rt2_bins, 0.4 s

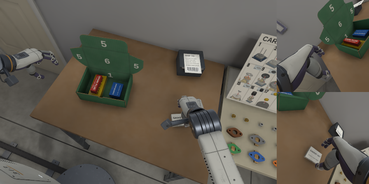R 501 -375 867, 6 -13 -99, 91 41 0, 70, tips 15 5 125, 24 89 126, 6 89 125, -10 40 66, -22 39 60. L 470 211 934, 24 -7 -97, -93 27 -25, 63, tips 15 -8 124, 24 -86 126, 6 -86 126, -10 -41 66, -21 -39 59. Camera 189 -283 1513, 47 16 -87, 34 -94 1

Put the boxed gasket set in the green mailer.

0 126 128 93 128 128 127 107 128 132 128 128 124 128 128 123 128 128 128 128 128 128 128 128 128 128 128 128 128 88 128 128 128 128 128 128 128 128 128 128 128 128 128 128 128
